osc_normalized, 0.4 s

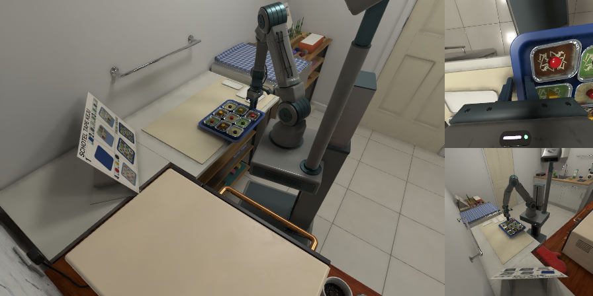R 296 -253 35, 0 0 -100, 25 97 0, 25. Base. Camera 26 967 872, 25 -68 -69, -93 -38 3

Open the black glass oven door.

[0.009, -0.010, 0.220, -0.001, -0.001, 0.134, 0.55, 0.000, 0.000, 0.000]
